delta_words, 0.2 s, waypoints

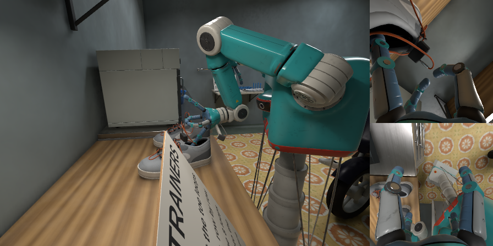R 229 90 982, -1 100 -2, 78 -1 -63, 126, tips 0 -73 123, 73 0 123, 0 73 123, -73 0 123. L 0 201 623, -95 11 -30, 31 -1 -95, 13, tips 0 14 111, 96 0 109, 0 -13 111, -96 0 109. Base. Camera 364, -1 30 95, 100 3 0

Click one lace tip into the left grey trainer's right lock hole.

R right 1 up 1 near 1t500500500i500500500m500500500r501500500 L right 10 up 22 away 2 ccw 1 open 1t500501500i500500500m500499500r500500500 B501500500
